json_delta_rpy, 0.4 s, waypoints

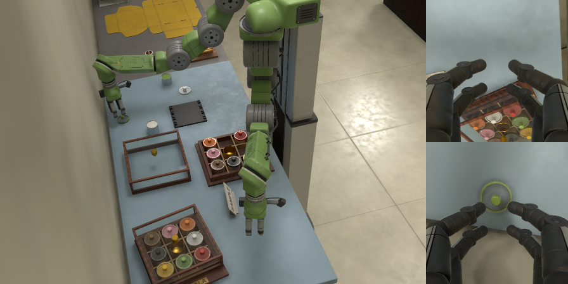R 603 -274 59, -1 0 -100, -21 98 0, 27, tips 18 -21 146, 18 22 146, -18 21 147, -18 -21 146. L 220 558 157, 0 0 -100, 35 94 0, 28, tips 19 22 147, 18 -22 147, -18 -21 147, -18 21 147. Base. Camera 484 1402 1408, -13 -70 -70, -97 24 -7

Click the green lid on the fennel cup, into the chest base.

{"right": {"position": {"x": 2.9, "y": -0.6, "z": -24.6}, "rotation": {"roll": -0.2, "pitch": -0.5, "yaw": 0.0}, "grip": 0.22, "index": {"index_x": 0.0, "index_y": -0.7, "index_z": 0.1}, "middle": {"middle_x": 0.0, "middle_y": -0.3, "middle_z": -0.2}, "ring": {"ring_x": 0.0, "ring_y": -0.3, "ring_z": 0.1}}, "left": {"position": {"x": -0.4, "y": 0.4, "z": -0.1}, "rotation": {"roll": 0.0, "pitch": -0.1, "yaw": 0.0}, "index": {"index_x": 0.0, "index_y": 0.1, "index_z": 0.0}, "middle": {"middle_x": 0.0, "middle_y": -0.3, "middle_z": 0.1}, "ring": {"ring_x": 0.0, "ring_y": 0.3, "ring_z": 0.1}}, "base": {"forward": 0.0, "left": 0.1, "turn_left": 0.0}}
